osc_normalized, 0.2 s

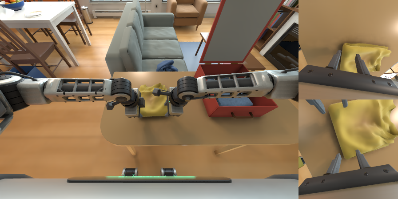R 382 -87 56, 20 16 -97, 98 0 20, 46. L 376 45 56, 20 -21 -96, 98 0 20, 44. Base. Head 0 54. Camera 113 0 515, 58 0 -81, 0 -100 0

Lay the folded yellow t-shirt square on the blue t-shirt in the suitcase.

[0.016, -0.002, -0.066, 0.000, 0.000, 0.000, 0.16, 0.011, 0.000, -0.069, 0.000, 0.000, 0.000, 0.19, 0.000, 0.000, 0.000, 0.000, 0.000]
